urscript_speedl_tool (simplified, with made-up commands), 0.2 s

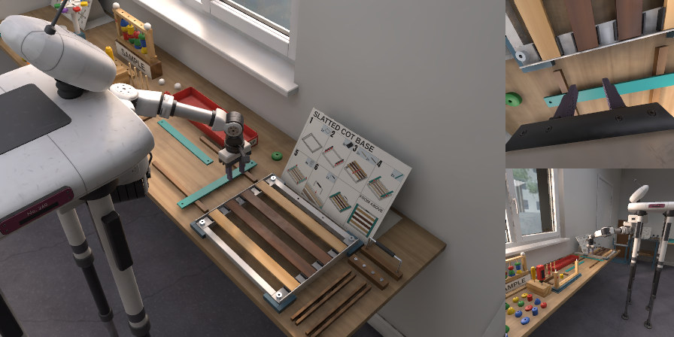R -57 1235 1305, 1 100 0, -75 1 -66, 46. Base. Camera 1310, 0 68 73, 100 0 0

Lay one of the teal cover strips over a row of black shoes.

speedl(in_tool([-0.278, -0.010, 0.016, 0.00, 0.00, 0.00]), a=5)
rq_move(148)
set_base([0.000, 0.000, 0.00])
